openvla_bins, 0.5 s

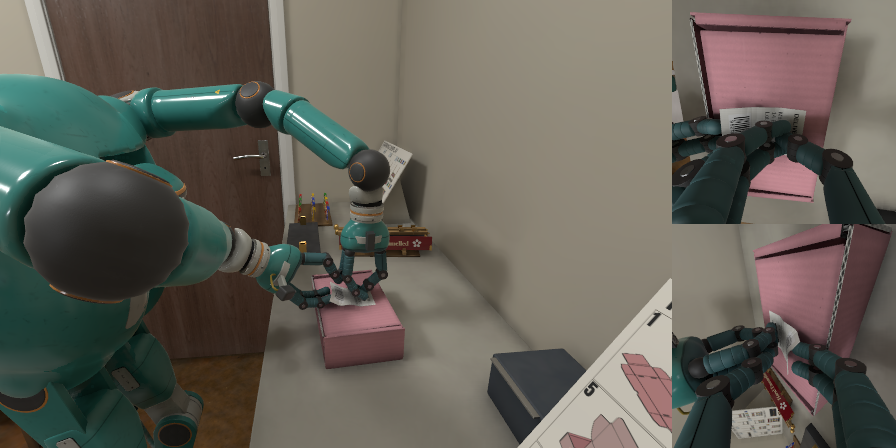R -12 118 654, 77 38 52, -54 82 19, 19, tips 0 -20 147, 12 17 148, -12 16 146. L 50 130 672, -3 95 30, 99 -2 16, 0, tips 0 -1 141, 12 -1 143, -12 2 143. Base. Camera 425, -2 -94 -33

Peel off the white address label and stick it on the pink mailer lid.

110 127 124 128 128 128 46 128 133 127 128 126 128 128 128 128 128 128 128 128 128 128 0 128 128 128 128 127 129 128 128 128 128 128 128
